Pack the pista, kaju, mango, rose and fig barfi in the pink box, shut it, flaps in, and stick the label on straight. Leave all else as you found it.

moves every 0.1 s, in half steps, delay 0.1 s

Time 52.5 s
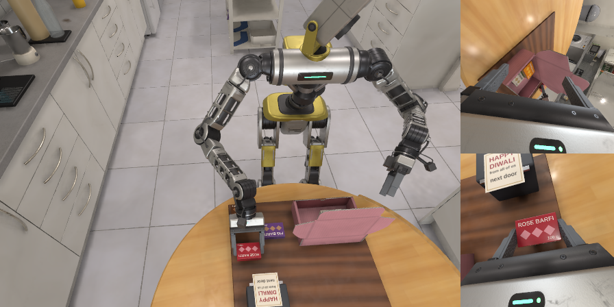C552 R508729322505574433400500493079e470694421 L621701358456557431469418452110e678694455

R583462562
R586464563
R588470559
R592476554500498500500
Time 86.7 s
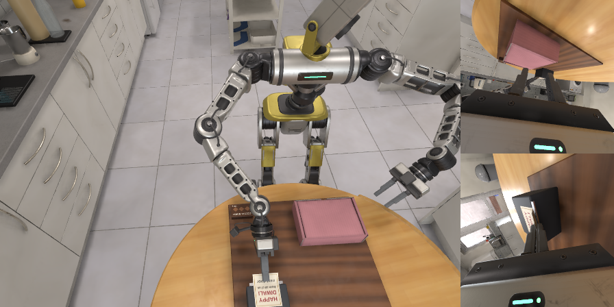C552 R519719297506557418496582557000e475658394 L618707356428562467542500409036e693657435

R500476493
R500466490
R503456493
R507450503
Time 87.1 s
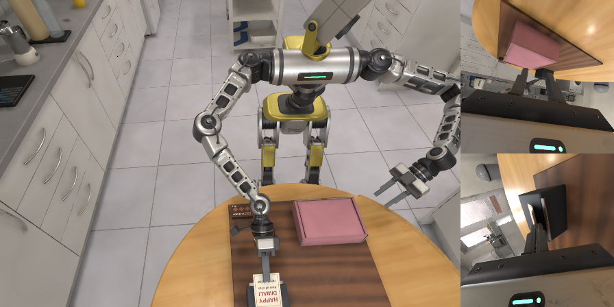C552 R519712296506557418496582557000e475654394 L618707356428562467542500409036e693657435

R525458522
R544472543e492482503
R563488564e498494501
R574496573e507500496
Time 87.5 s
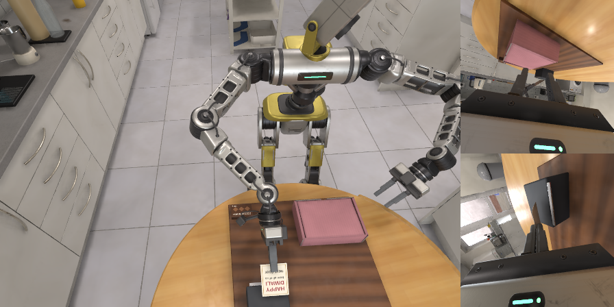C552 R525706302506557418496582557000e473651394 L618707356428562467542500409036e693657435

R579502577
R582504578
R582502578
R580504579500498500500
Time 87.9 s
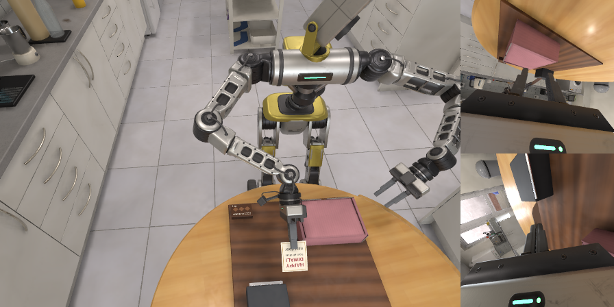C552 R542706319506557418496582557000e476652393 L618707356428562467542500409036e693658435

R579504577
R579502577e554510480
R582502578
R580504576
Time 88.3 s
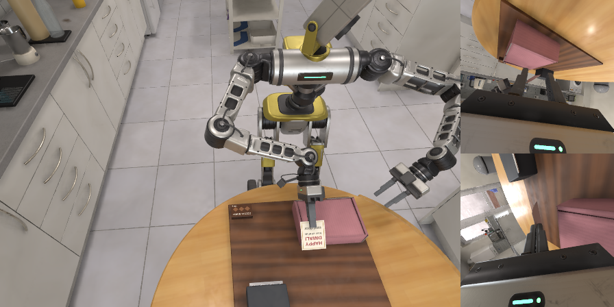C552 R559706335506557418496582557000e485655389 L618707356428562467542500409036e693657435

R577504574
R569502569
R553502553
R535502534
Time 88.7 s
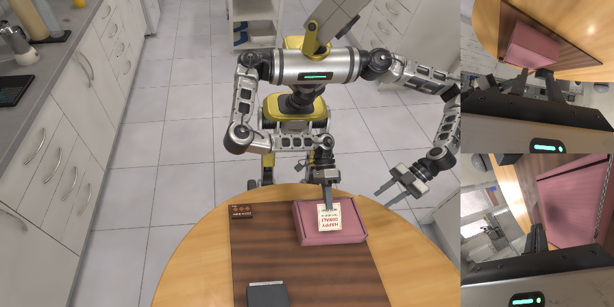C552 R575707350506557418496582557000e500659386 L618707356428562467542500409036e692657435

R516500513
R505500504
hold
hold
